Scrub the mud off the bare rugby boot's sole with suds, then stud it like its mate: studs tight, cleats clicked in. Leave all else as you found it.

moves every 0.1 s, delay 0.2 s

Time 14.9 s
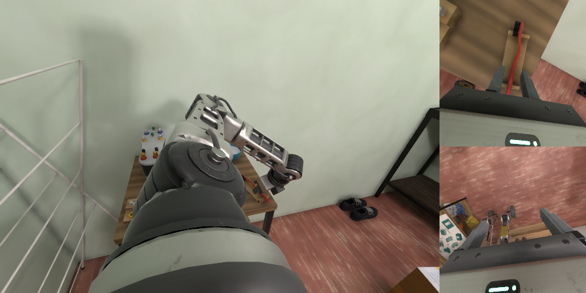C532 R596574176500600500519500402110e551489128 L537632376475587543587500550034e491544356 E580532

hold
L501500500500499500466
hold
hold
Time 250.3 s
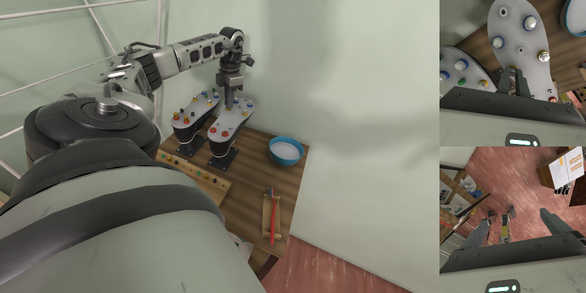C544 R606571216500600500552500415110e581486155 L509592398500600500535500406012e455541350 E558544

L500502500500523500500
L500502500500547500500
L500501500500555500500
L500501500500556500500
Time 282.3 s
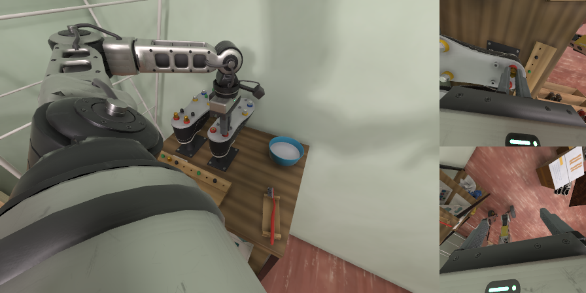C544 R606571216500600500552500415110e581486155 L505592360500600500431500427012e435531343 E558544

L500501500500556500500
L500501500500556500500
L500501500500555500500
L500501500500555500500
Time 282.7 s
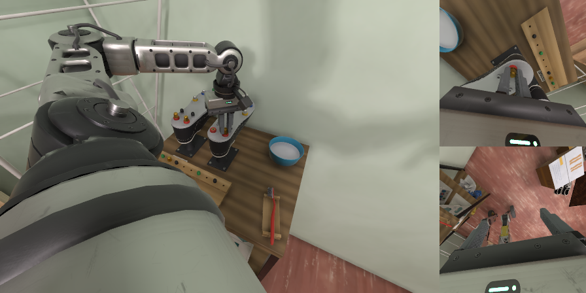C544 R606571216500600500552500415110e581486155 L505592360500600500400500493012e435531343 E558544

L500501500500555500500
L500501500500555500500
L500501500500555500500
L500501500500555500500
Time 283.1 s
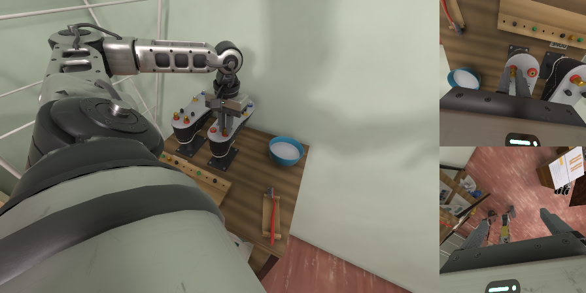C544 R606571216500600500552500415110e581486155 L505592360500600500435500576012e435531343 E558544

L500501500500555500500
L500501500500556500500
L500501500500556500500
L500501500500555500500
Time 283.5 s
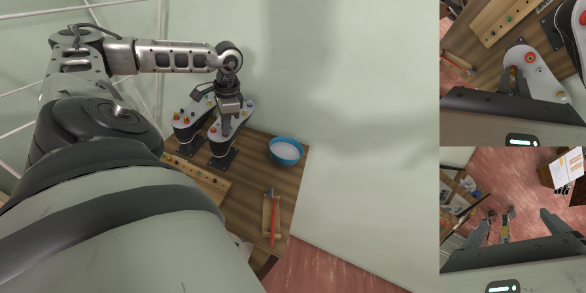C544 R606571216500600500552500415110e581486155 L505592360500600500514500599012e435531343 E558544

L500501500500555500500
L500501500500555500500
L500501500500555500500
L500501500500555500500
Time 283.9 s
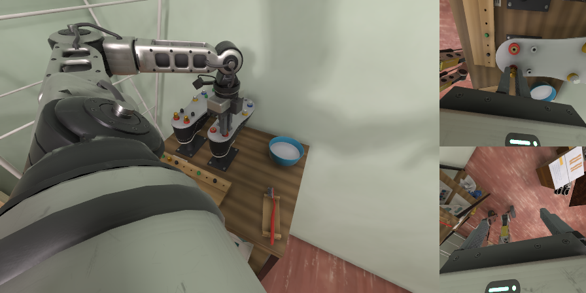C544 R606571216500600500552500415110e581486155 L505592360500600500577500564012e435531343 E558544

L500501500500555500500
L500501500500555500500
L500501500500555500500
L500501500500555500500
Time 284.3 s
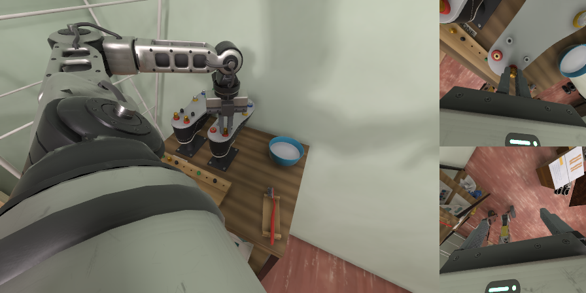C544 R606571216500600500552500415110e581486155 L505592360500600500599500486012e435531343 E558544

L500501500500553500500
L500501500500543500500
L500501500500529500510
L500501500500515500508
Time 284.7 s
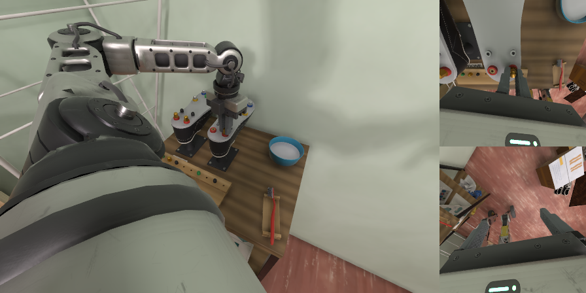C544 R606571216500600500552500415110e581486155 L505592360500600500563500422012e435531343 E558544

hold
hold
hold
L500499500500500500500
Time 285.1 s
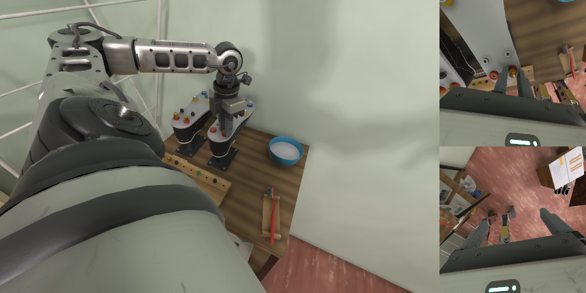C544 R606571216500600500552500415110e581486155 L505593360500600500552500414020e435531343 E558544

hold
hold
hold
L500500500500478500500
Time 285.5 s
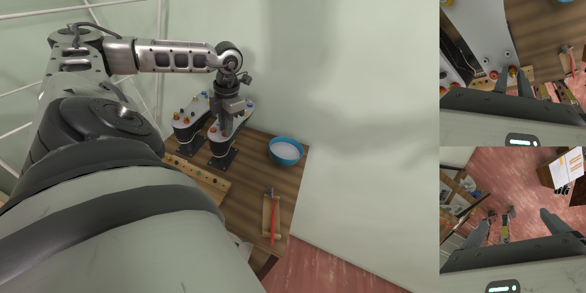C544 R606571216500600500552500415110e581486155 L505593360500600500551500414020e435531343 E558544

L500500500500455500500
L500500500500447500500
L500500500500447500500
L500500500500447500500
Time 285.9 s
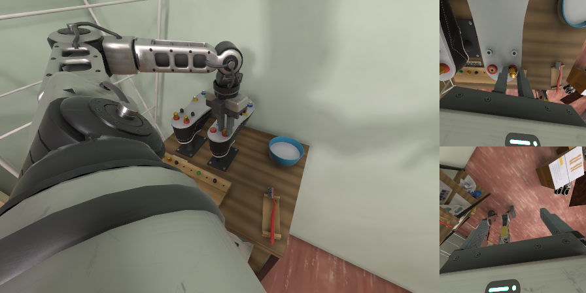C544 R606571216500600500552500415110e581486155 L505593360500600500588500452020e435531343 E558544

L500500500500447500500
L500500500500447500500
L500500500500447500500
L500500500500447500500
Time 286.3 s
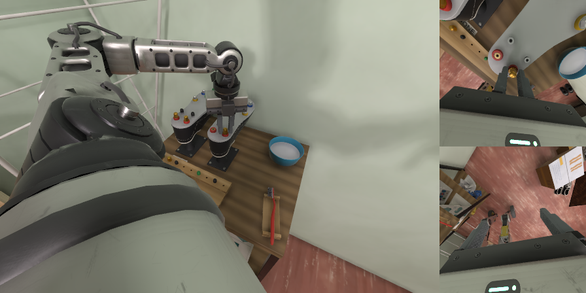C544 R606571216500600500552500415110e581486155 L505592360500600500592500540020e435530343 E558544

L500501500500447500500
L500500500500447500500
L500500500500447500500
L500500500500447500500
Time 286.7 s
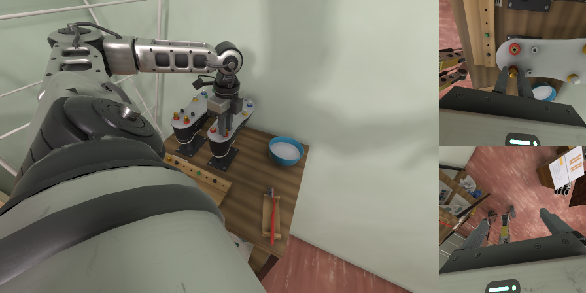C544 R606571216500600500552500415110e581486155 L505593360500600500544500590020e435530343 E558544

L500500500500447500500
L500500500500447500500
L500500500500447500500
L500500500500447500500
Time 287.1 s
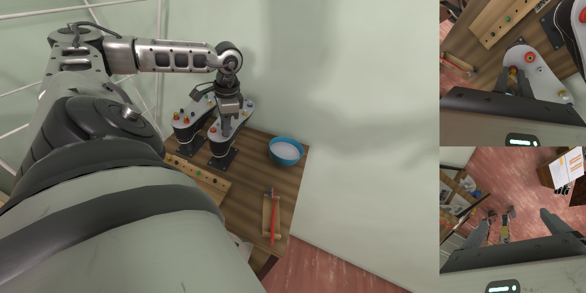C544 R606571216500600500552500415110e581486155 L505593360500600500466500594020e435530343 E558544

L500500500500447500500
L500500500500447500500
L500500500500448500500
L500500500500448500500
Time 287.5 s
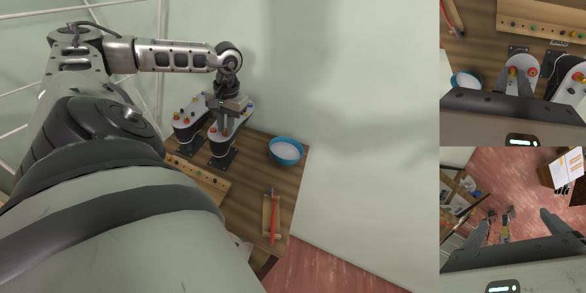C544 R606571216500600500552500415110e581486155 L505593360500600500408500540020e435530343 E558544

L500500500500447500500
L500500500500447500500
L500500500500447500500
L500500500500447500500
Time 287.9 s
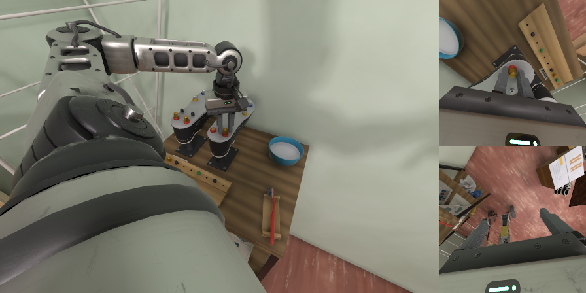C544 R606571216500600500552500415110e581486155 L505593360500600500407500462020e435530343 E558544

L500500500500451500500
L500500500500469500500
hold
hold
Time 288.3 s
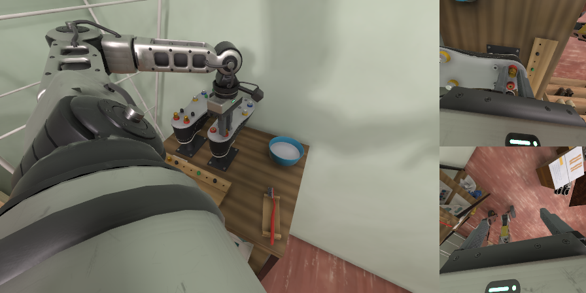C544 R606571216500600500552500415110e581486155 L505593360500600500450500413020e435530343 E558544

L500500500500500500480
hold
hold
hold
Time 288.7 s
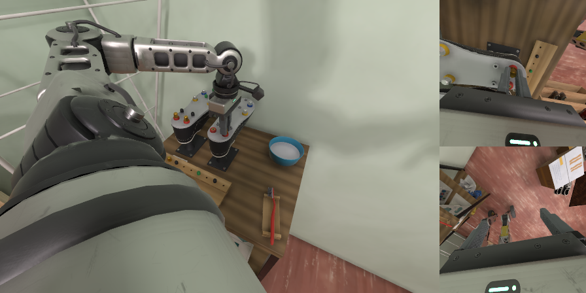C544 R606571216500600500552500415110e581486155 L505593360500600500452500412012e435530343 E558544

hold
hold
L500500500500522500500
L500500500500545500500
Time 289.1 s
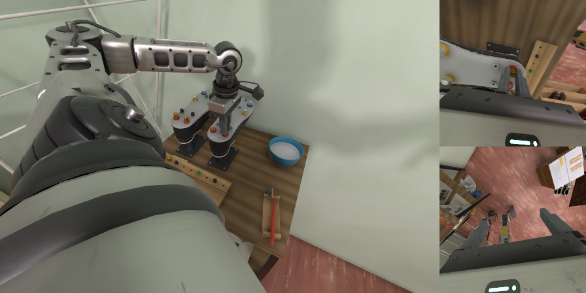C544 R606571216500600500552500415110e581486155 L505593360500600500452501412012e435530343 E558544

L500500500500552501500
L500500500500552501500
L500500500500553500500
L500500500500553500500
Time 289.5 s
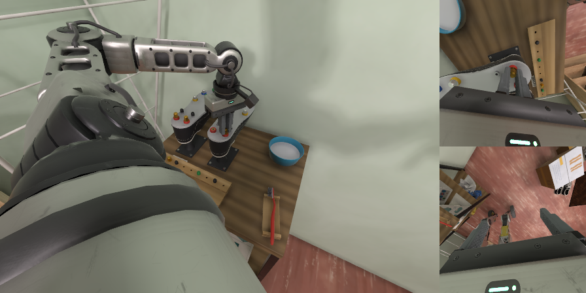C544 R606571216500600500552500415110e581486155 L505593360500600500406500467012e435530343 E558544

L500500500500553500500
L500500500500552500500
L500500500500552500500
L500500500500553500500
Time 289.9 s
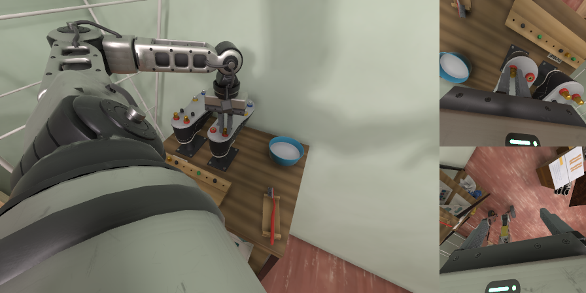C544 R606571216500600500552500415110e581486155 L505593360500600500411500545012e435530343 E558544

L500500500500553500500
L500500500500553500500
L500500500500553500500
L499500500500553500500
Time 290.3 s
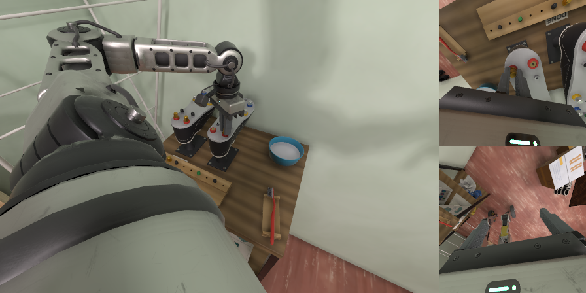C544 R606571216500600500552500415110e581486155 L505593360500600500470500595012e435530343 E558544

L499500500500552500500
L500500500500552500500
L500500500500553500500
L500500500500553500500
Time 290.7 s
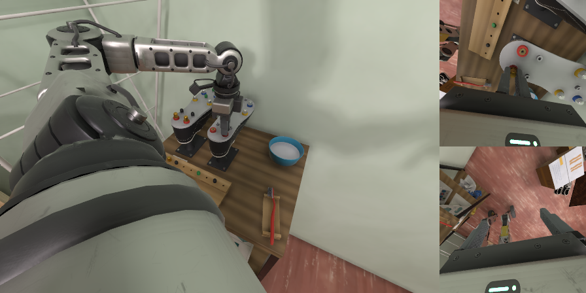C544 R606571216500600500552500415110e581486155 L505593360500600500547500588012e435530343 E558544

L500500500500553500500
L500500500500553500500
L500500500500552500500
L500500500500552500500e499503500
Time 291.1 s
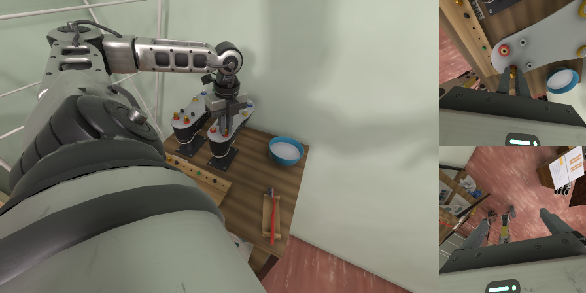C544 R606571216500600500552500415110e581486155 L505593360500600500596500527012e435530343 E558544

L500500500500553500500
L500499500500553500500
L500499500500553500500
L500499500500549500500
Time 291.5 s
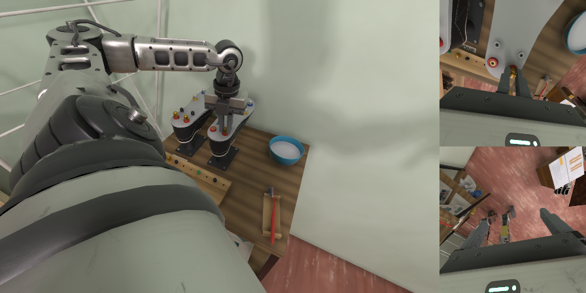C544 R606570216500600500552500415110e581486155 L505592360500600500586500450012e435530343 E558544

L500499500500532500500
L500499500500514500510
L500499500500504500508
hold
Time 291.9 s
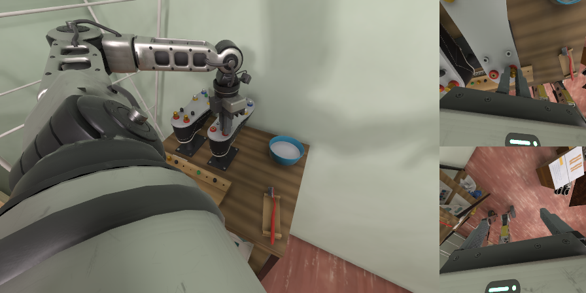C544 R606570216500600500552500415110e581486155 L505592360500600500552500414014e435530343 E558544

hold
hold
L500501500
hold
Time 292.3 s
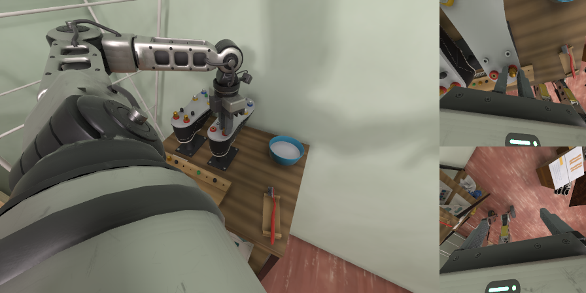C544 R606571216500600500552500415110e581486155 L505592360500600500551500414020e435530343 E558544

hold
L500500500
L500500500500496500500
L500500500500478500500
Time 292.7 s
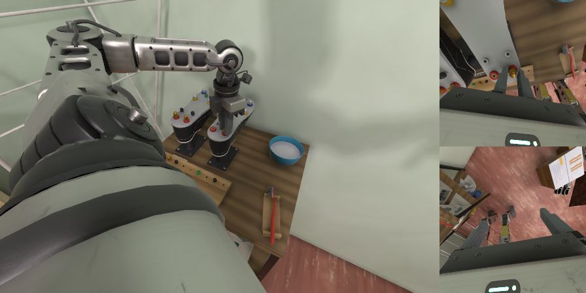C544 R606571216500600500552500415110e581486155 L505592360500600500551500414020e435530343 E558544

L500500500500458500500
L500500500500449500500
L500500500500447500500
L500500500500447500500
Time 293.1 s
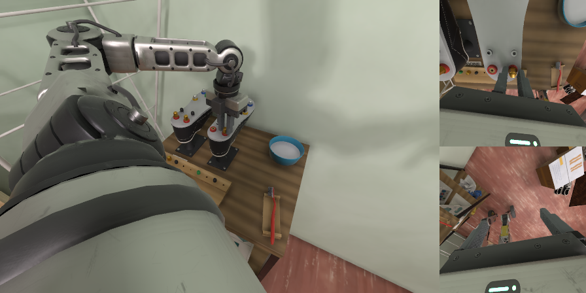C544 R606571216500600500552500415110e581486155 L505592360500600500592500461020e435530343 E558544

L500500500500447500500
L500500500500447500500
L500499500500447500500
L500499500501447500500
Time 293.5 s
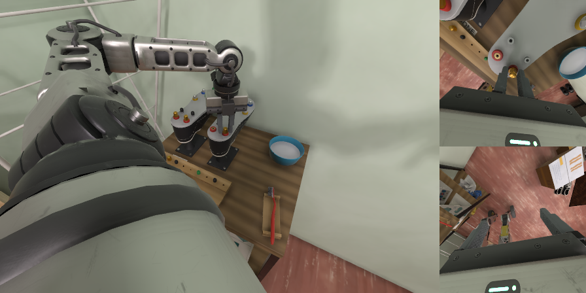C544 R606571216500600500552500415110e581486155 L505592360500600500595500530020e435529343 E558544

L500500500500447500500
L500501500500447500500
L500500500500447500500
L500500500500447500500
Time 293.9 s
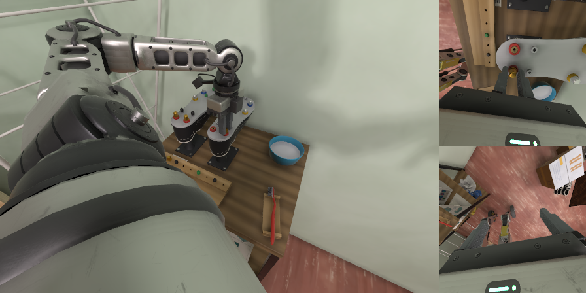C544 R606571216500600500552500415110e581486155 L505592360500600500544500590020e435529343 E558544

L500500500500447500500
L500500500500447500500
L500500500500447500500
L500500500500447500500
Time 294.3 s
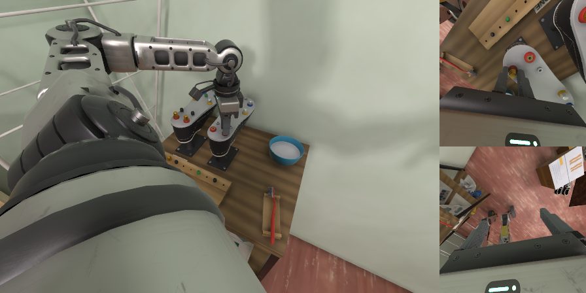C544 R606571216500600500552500415110e581486155 L505592360500600500457500590020e435529343 E558544

L500500500500447500500
L500500500500447500500
L501500500500447500500
L501500500500447500500
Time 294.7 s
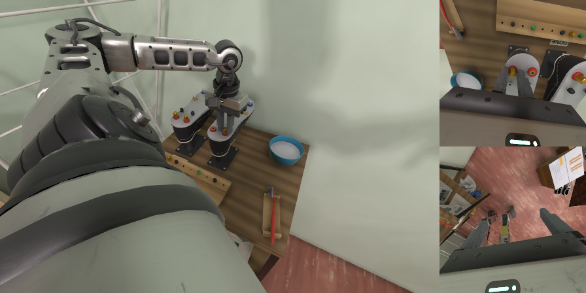C544 R606571216500600500552500415110e581486155 L505592360500600500405500531020e435529343 E558544

L500500500500447500500
L499500500500447500500
L500500500500447500500
L500500500500447500500
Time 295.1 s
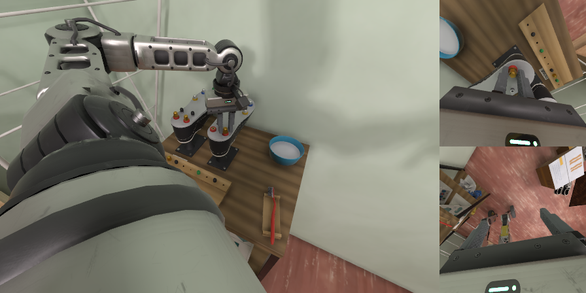C544 R606571216500600500552500415110e581486155 L505592360500600500412500453020e435529343 E558544

L500500500500451500500
L500500500500470500500
L500500500500490500500
hold
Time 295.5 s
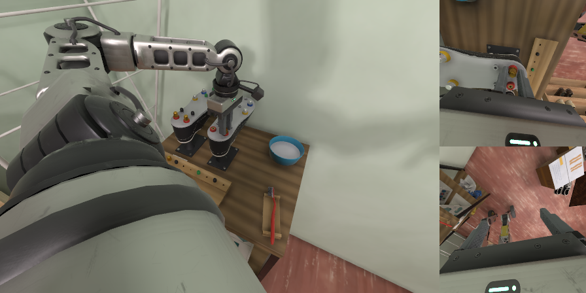C544 R606571216500600500552500415110e581486155 L505592360500600500451500413020e435529343 E558544

L500500500500500500480
hold
hold
hold
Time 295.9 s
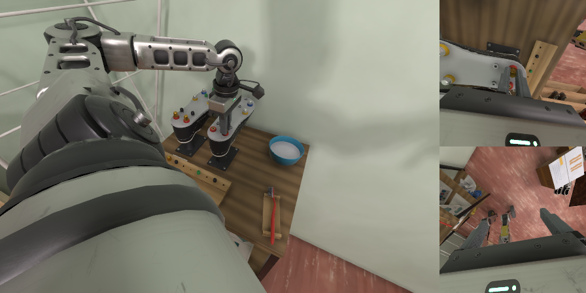C544 R606571216500600500552500415110e581486155 L505592360500600500452500413012e435529343 E558544

hold
hold
L500500500500522500500
L500500500500544501500
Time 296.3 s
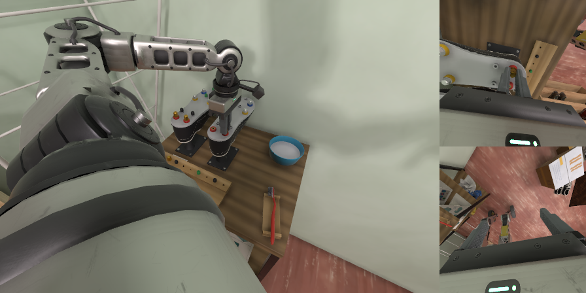C544 R606571216500600500552500415110e581486155 L505592360500600500448501415012e435529343 E558544

L500500500500552501500
L500500500500553500500
L500500500500553500500
L500500500500553500500
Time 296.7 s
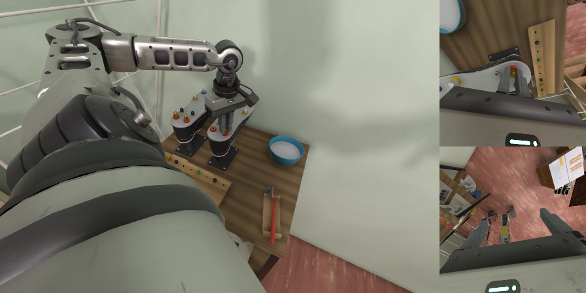C544 R606571216500600500552500415110e581486155 L505592360500600500403500477012e435529343 E558544

L500500500500552500500
L500500500500552500500
L500500500500553500500
L500500500500553500500
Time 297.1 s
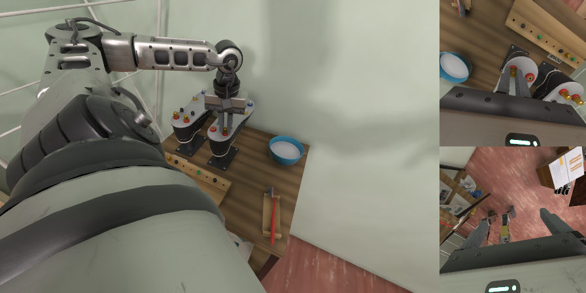C544 R606571216500600500552500415110e581486155 L505592360500600500415500553012e435529343 E558544

L500500500500553500500
L500500500500553500500
L500500500500552500500
L500500500500552500500
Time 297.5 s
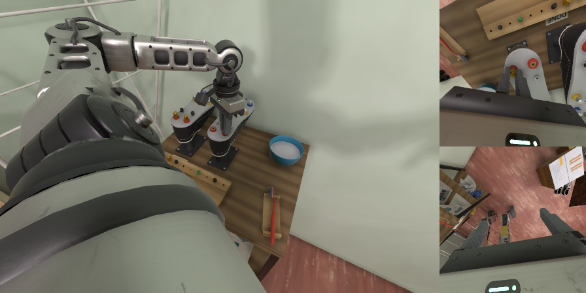C544 R606571216500600500552500415110e581486155 L505592360500600500470500595012e435529343 E558544

L500500500500553500500
L500500500500553500500
L500500500500553500500
L500500500500553500500
